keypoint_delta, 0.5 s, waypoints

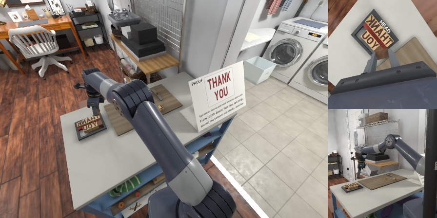R -373 571 523, -26 96 -2, -12 -1 99, 35. Base. Head -12 47. Camera 688, 0 73 68, 100 0 0

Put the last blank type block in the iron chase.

R407536439511500511503500436 B500500500 E501500
